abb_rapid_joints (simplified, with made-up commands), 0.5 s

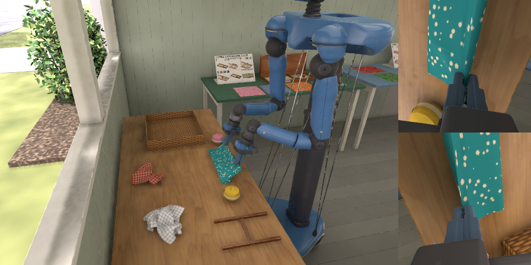R joints -20 -17 120 -6 -86 -69, 381 -130 85, 31 0 -95, 95 -2 31, 2. L joints -29 -13 117 -8 -88 -64, 386 84 85, 31 -1 -95, -95 2 -31, 7. Torso joints 754. Base. Camera 843 1220 929, -19 -86 -48, -97 22 -2
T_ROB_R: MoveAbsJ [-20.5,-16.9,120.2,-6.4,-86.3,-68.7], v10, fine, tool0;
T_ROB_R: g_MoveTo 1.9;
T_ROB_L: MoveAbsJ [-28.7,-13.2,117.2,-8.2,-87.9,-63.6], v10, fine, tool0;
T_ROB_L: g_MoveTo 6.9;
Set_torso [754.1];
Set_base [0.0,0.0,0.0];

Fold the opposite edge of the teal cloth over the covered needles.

T_ROB_R: MoveAbsJ [-24.5,-23.6,118.7,-9.4,-74.9,-63.2], v100, fine, tool0;
T_ROB_R: g_MoveTo 4.8;
T_ROB_L: MoveAbsJ [-33.6,-19.1,115.9,-12.0,-78.6,-57.3], v100, fine, tool0;
T_ROB_L: g_MoveTo 5.7;
Set_base [-0.1,0.1,0.0];
